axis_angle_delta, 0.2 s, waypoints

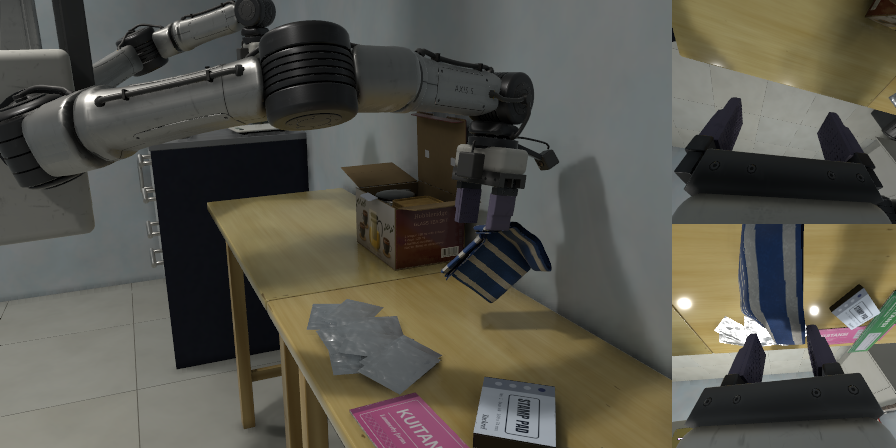R 601 -428 185, -18 -7 -98, 10 -99 5, 53. L 506 285 347, 0 0 -100, 0 -100 0, 94. Camera 61 -1093 425, 40 87 -28, 91 -42 -3

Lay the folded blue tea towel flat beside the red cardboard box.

right position: -2.3 4.4 1.0; rotation: -0.01 -0.04 -1.00 9.6; gripper: 4.6
left position: 0.0 0.0 0.0; rotation: 0.10 0.00 -1.00 0.2
